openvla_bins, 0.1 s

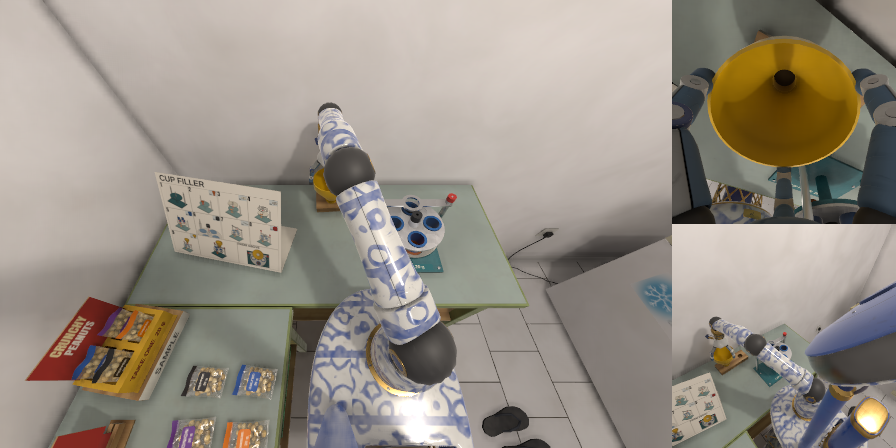R -20 -173 865, -1 57 82, 100 -1 2, 131, tips 0 -74 148, 63 36 148, -64 37 147. Base. Camera 758, 0 -57 -82

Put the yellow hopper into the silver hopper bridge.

131 122 118 128 126 125 209 128 128 128 128 128 128 128 128 128 128 128 128
